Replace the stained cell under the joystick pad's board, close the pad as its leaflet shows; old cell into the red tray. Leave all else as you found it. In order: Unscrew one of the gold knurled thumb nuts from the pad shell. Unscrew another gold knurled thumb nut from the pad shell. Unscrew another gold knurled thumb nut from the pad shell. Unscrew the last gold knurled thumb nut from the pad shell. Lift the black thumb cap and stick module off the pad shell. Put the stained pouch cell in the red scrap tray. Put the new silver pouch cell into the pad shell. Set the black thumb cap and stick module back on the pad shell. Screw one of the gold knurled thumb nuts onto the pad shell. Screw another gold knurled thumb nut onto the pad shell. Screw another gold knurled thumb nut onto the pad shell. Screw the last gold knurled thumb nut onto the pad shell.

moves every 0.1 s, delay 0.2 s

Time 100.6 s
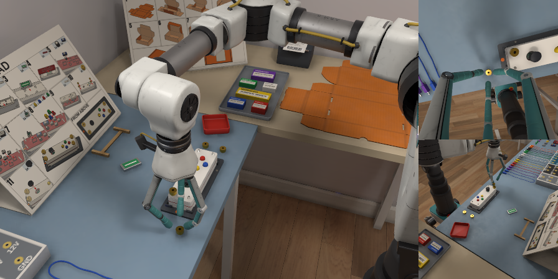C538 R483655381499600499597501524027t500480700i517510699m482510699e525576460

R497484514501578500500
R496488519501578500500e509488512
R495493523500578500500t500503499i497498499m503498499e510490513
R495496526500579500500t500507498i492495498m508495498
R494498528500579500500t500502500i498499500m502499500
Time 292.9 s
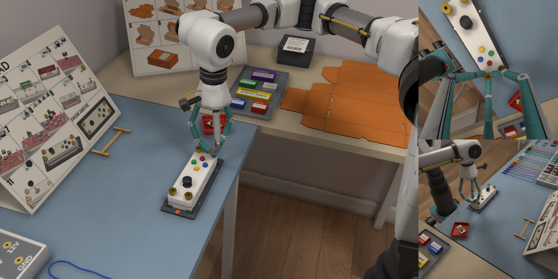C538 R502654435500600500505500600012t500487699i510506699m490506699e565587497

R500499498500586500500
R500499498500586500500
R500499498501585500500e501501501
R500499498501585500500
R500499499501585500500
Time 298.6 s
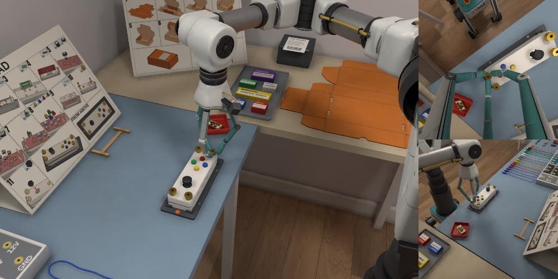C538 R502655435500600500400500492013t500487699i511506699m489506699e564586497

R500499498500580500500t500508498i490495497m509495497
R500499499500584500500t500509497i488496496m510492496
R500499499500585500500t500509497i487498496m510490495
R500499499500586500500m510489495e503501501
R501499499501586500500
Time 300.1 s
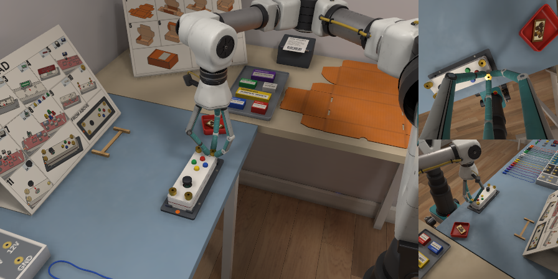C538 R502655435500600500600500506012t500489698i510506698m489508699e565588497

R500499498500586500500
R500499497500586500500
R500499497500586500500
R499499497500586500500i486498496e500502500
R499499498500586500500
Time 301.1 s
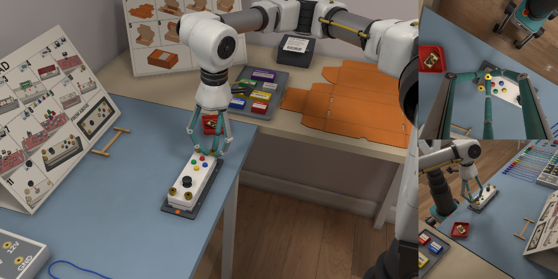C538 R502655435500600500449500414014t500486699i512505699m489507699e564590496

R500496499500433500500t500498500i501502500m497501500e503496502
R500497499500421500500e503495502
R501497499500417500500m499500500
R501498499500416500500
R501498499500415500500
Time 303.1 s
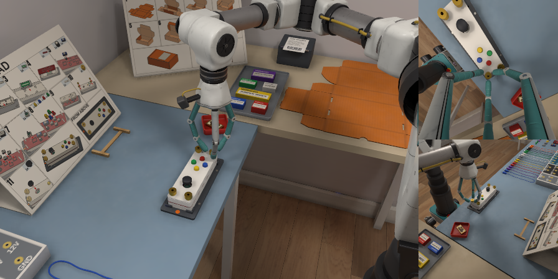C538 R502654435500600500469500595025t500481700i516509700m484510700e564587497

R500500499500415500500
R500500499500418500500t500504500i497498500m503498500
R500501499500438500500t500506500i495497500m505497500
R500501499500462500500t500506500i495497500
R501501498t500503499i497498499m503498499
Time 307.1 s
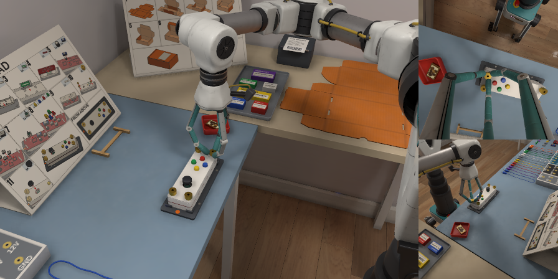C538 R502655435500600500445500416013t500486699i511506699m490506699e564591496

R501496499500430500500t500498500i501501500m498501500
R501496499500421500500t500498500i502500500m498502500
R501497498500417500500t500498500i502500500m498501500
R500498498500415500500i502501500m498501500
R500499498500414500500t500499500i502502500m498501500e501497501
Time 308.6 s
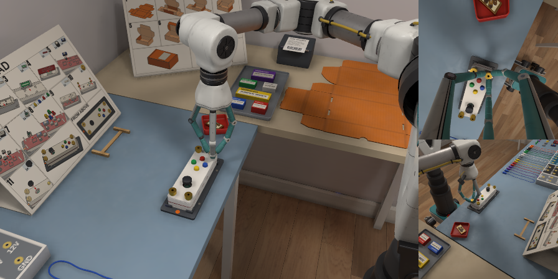C538 R502655435500600500573500432013t500487698i513506699m490508699e565590497

hold
Ri489498497m505492498
Ri489499497
R501499498501502500500i488499496
Rt500505498i486498496m507494497
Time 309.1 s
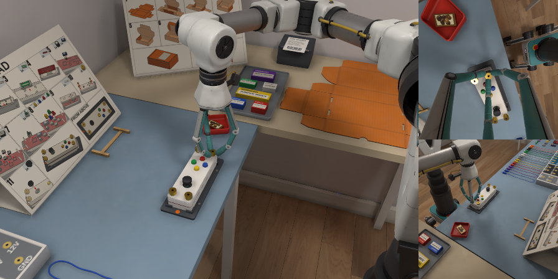C538 R502655435500600500530500405013t500488699i513506699m490505699e565589496

Rt500506498i485497495m509494496
Rt500508497i484496494m511493495
Rt500506498i488497496m508495497
Rt500502499i496499499m502498499
R501497499t500499500i501500500m499500500
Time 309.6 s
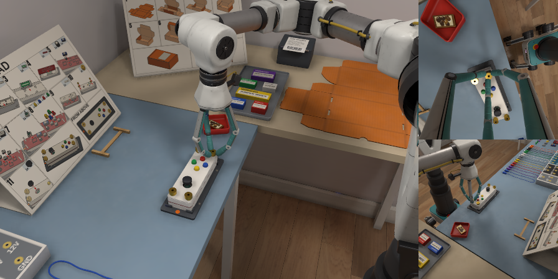C538 R502655435500600500530500405012t500488698i512506699m490505698e564589496

R501489499t500498500i501501500m498501500
R501477500t500499500m499500500
R501459502t500499500i500501500m499500500
R502445505t500496500i503502500m496502500
R503437507t500490501i508505500m491506501
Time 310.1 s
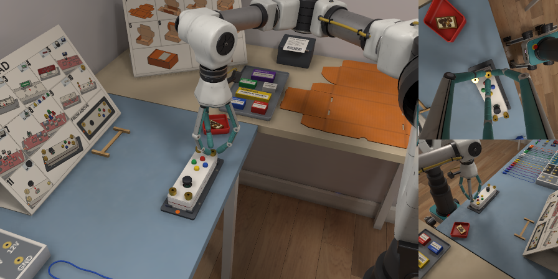C538 R502650435500600500530500405016t500486698i514507699m488506699e564587496

R504436509500500500500t500496501i502502500m496503501e508468504
R504442508t500493501i505504500m494504500e508467503
R504450507i502502500m497502500e508467502
R503462505t500490500i508505500m492505500e508473502
R502472503t500487500i511506500m489507500e507477501
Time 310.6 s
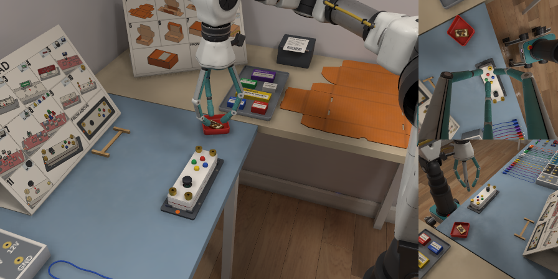C538 R503628438500600500530500405035t500476699i520512699m479511699e566575497

Rt500490500
R501491500
R501496499
hold
hold
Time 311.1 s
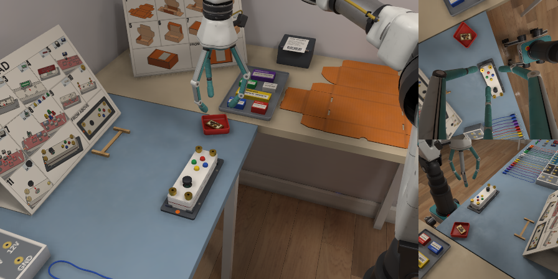C538 R503621439500600500530500405059t500464699i531518699m469518699e567569497

hold
hold
hold
hold
hold
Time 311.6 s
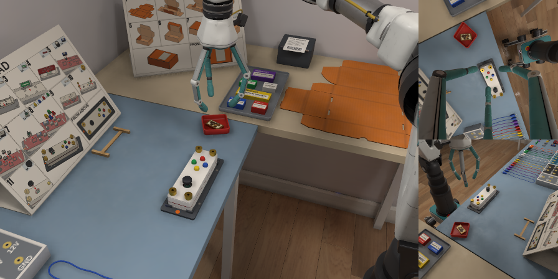C538 R503621439500600500530500405059t500464699i531518699m468518699e567569497

hold
hold
hold
hold
hold
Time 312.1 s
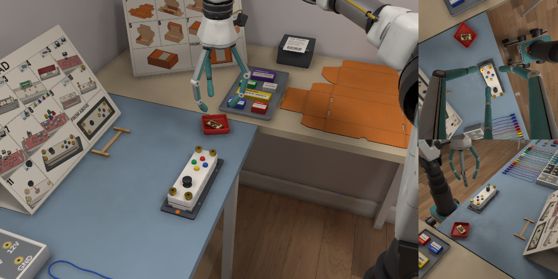C538 R503621439500600500530500405059t500464699i531518699m468518699e567569497

done
